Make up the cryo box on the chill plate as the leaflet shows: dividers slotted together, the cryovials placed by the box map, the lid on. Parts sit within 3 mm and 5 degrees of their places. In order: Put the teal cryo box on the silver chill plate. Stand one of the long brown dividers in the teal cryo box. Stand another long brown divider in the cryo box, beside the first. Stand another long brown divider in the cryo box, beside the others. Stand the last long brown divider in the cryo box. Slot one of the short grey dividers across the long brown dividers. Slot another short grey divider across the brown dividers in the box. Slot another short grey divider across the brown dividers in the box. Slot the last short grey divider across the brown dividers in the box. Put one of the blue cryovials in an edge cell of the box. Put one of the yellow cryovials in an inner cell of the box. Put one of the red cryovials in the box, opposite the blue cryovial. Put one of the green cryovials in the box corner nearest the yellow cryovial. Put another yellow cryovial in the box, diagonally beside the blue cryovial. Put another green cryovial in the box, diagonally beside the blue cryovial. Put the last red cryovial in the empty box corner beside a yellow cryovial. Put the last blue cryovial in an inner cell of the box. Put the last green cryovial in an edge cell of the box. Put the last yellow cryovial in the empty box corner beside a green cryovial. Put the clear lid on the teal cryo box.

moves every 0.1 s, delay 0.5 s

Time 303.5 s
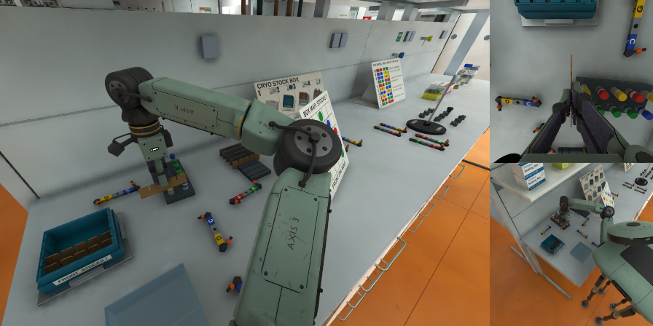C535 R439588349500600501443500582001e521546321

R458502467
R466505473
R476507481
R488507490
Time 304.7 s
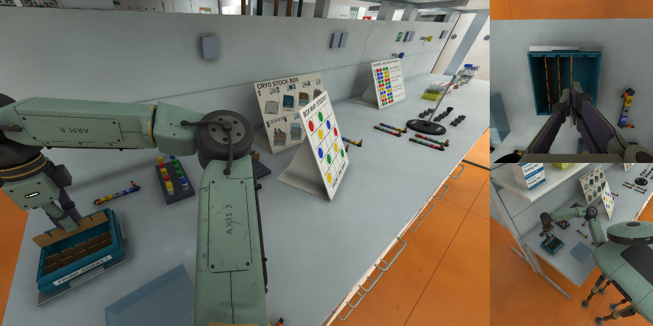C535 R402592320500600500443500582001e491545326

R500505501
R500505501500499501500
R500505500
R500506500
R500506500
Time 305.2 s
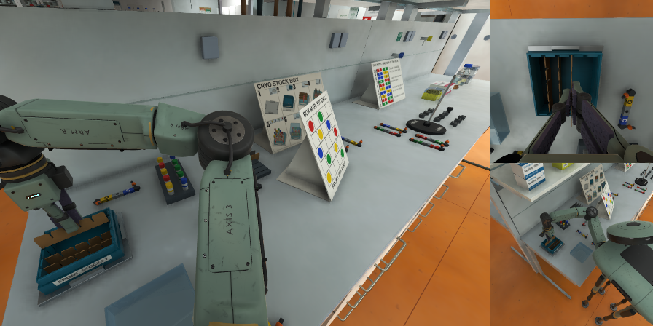C535 R402593320500600500443500582001e491546326

R500506500
R500505500
R500505500
R500505500
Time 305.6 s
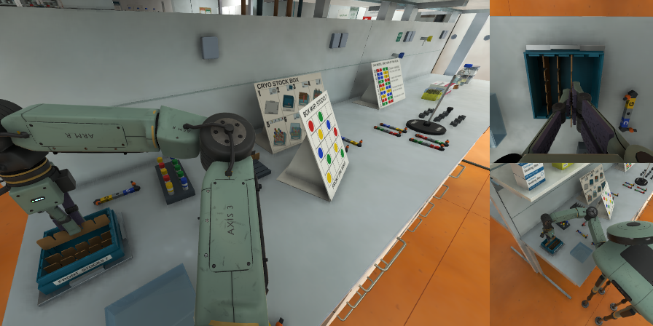C535 R402595320500600500442500581001e492547327

R500506500
R500506500
R500505500
R500505500
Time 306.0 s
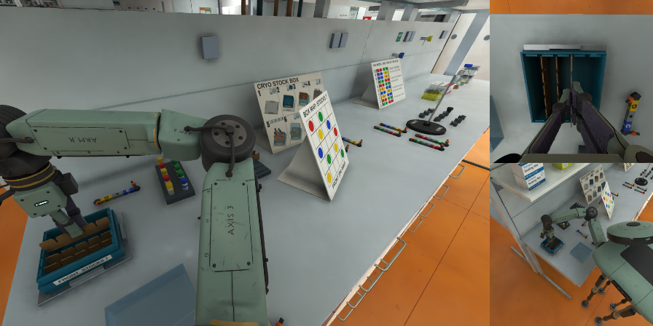C535 R402597320499600500442500581001e492548327

R500505500
R500505500
R500505500
R500506500
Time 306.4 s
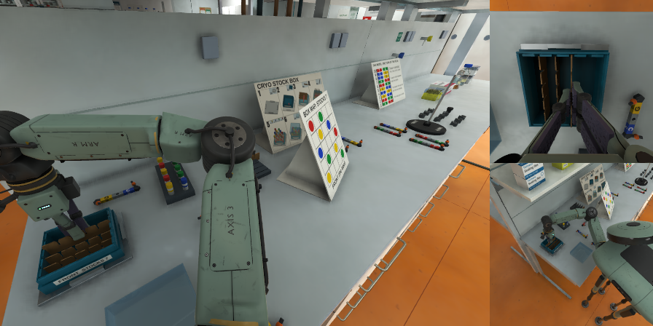C535 R402600320500600500442500581001e492549328

R500505500
hold
hold
R500500500500500500500
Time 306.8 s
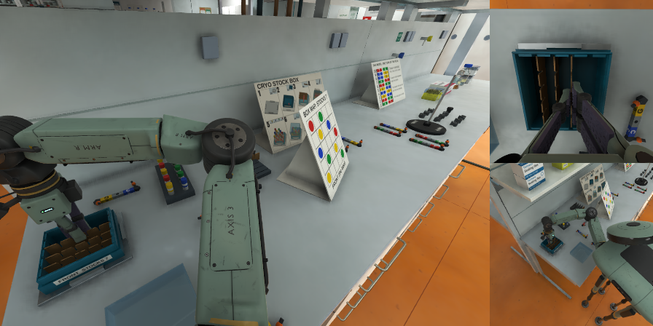C535 R402602320499600500442500581001e492550328

hold
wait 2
R500500500500500500510
R500500500500500500507
hold
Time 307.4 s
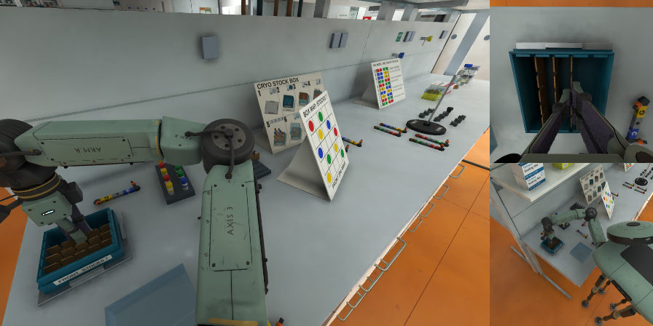C535 R402603320500600500442500581001e492550328

hold
R500495501500500500503
R502482502
R508472506
R520470517
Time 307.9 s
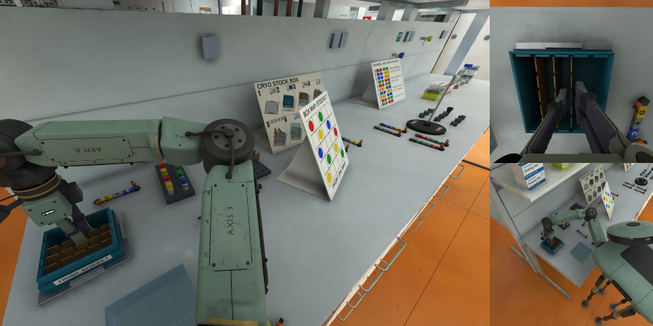C535 R402603320500600500442500581013e492550328

R532477528
R539487534499501500500
R540496536
R541499537
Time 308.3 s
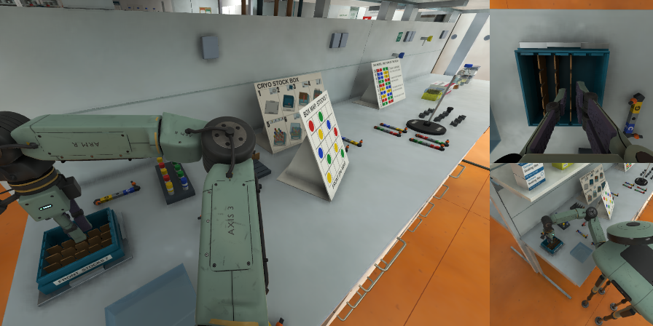C535 R404596321500600500442500581016e493547327

R542500537
R542500536
R541501536
R540500536
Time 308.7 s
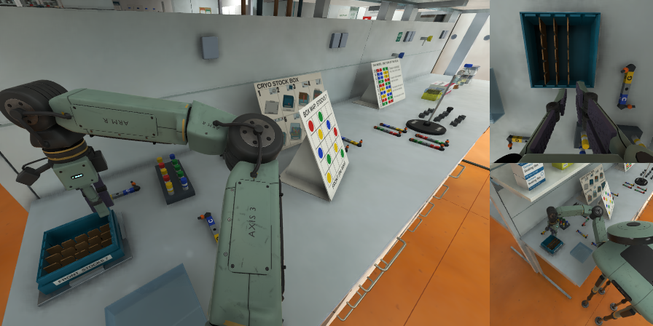C535 R419590334499600500443500582016e507548326

R541500536
R542500537501501499500
R542500537
R541500536
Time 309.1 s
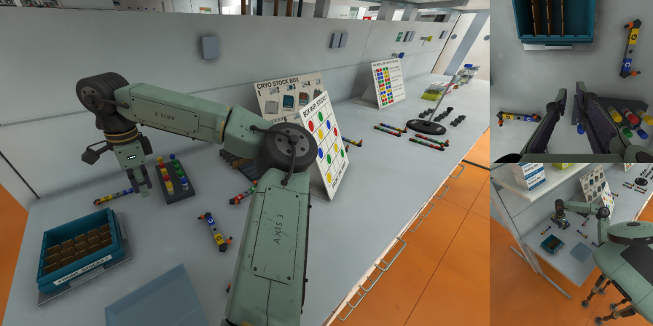C535 R437590350499600499443500582016e521551324

R542501537
R540501536
R541500536
R540500535
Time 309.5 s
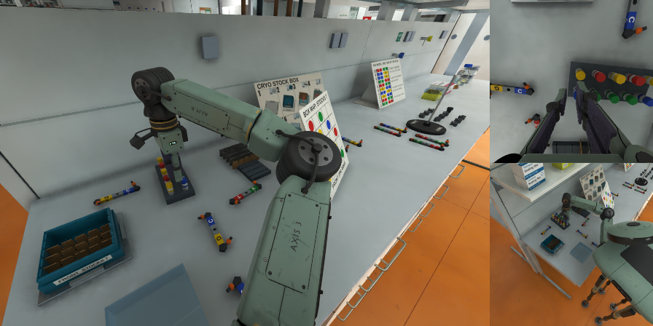C535 R455589366500600500443500582016e530554322

R540500536
R541500537
R540502537501501500500
R539506536
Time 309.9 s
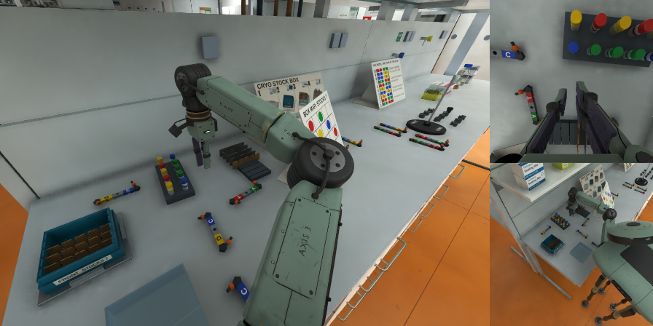C535 R473590381500600499443500582016e534556320

R535510531
R525517523
R513518513501500499500
R504513506
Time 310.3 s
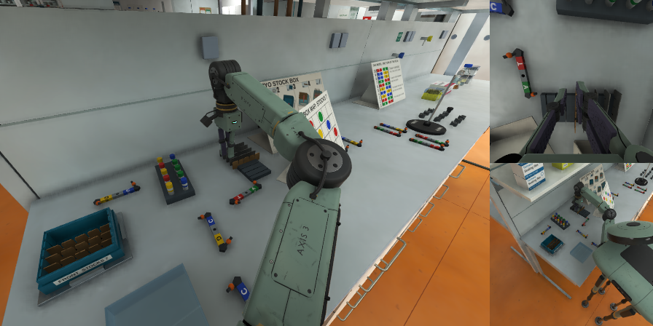C535 R491590397499600499444500583016e532557322

R500506502
R499502500
hold
hold
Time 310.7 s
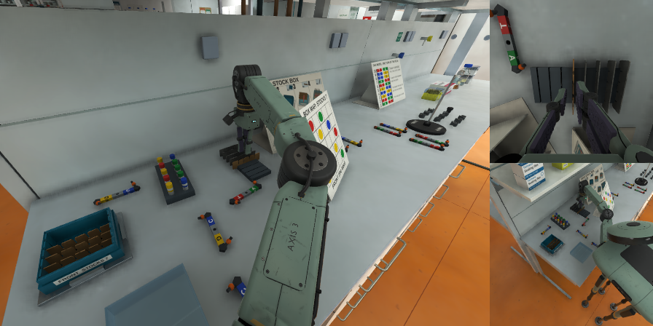C535 R502596407499600499444500583016e528560324

hold
R499509501
R499517501
R500518501
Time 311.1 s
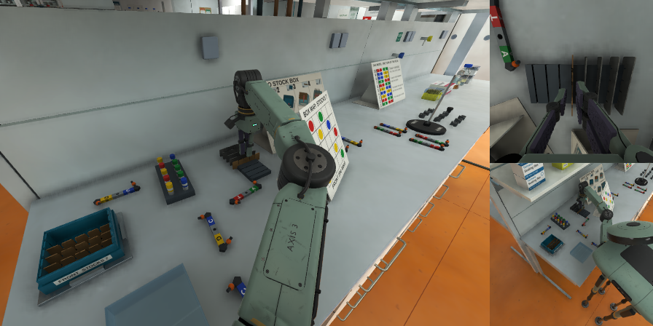C535 R502598407500600500444500583016e529561324

R500513500
R500508500
hold
hold
R500499500500500500484
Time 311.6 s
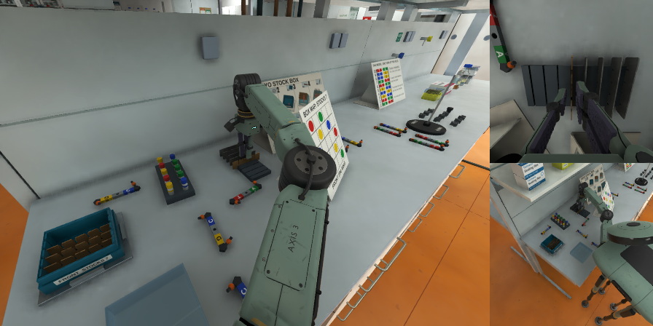C535 R502602407500600500444500583016e530563324

hold
hold
hold
hold
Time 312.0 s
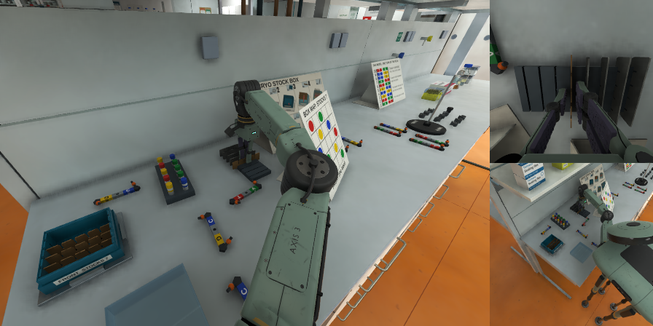C535 R502605407500600500444500583016e531564324

hold
hold
hold
hold
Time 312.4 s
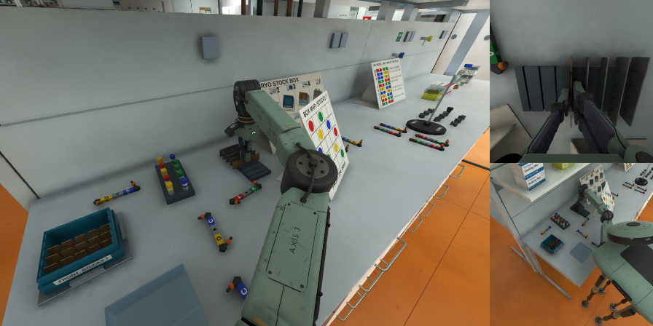C535 R502605407500600500444500583002e531564324

hold
R500488500
R498475498
R490465492
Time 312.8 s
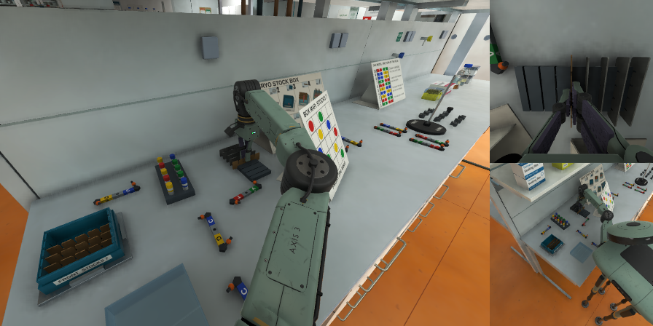C535 R502605407500600500444500583001e531564324

R479464483
R468475475
R461486468
R457495465
R457498465
